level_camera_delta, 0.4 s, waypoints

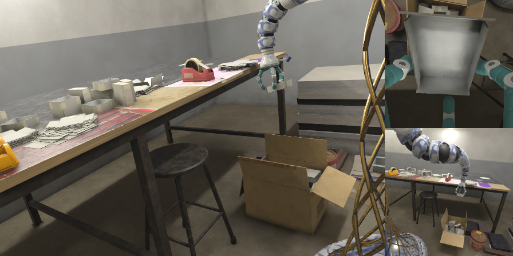R 343 309 1383, 1 99 -16, -88 -7 -48, 79, tips 0 -58 146, 38 24 147, -35 20 146. Camera 1009, -5 32 95, 99 15 0

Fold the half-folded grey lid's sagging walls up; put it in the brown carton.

R526626541520529509486t500503501i497496500m500500500
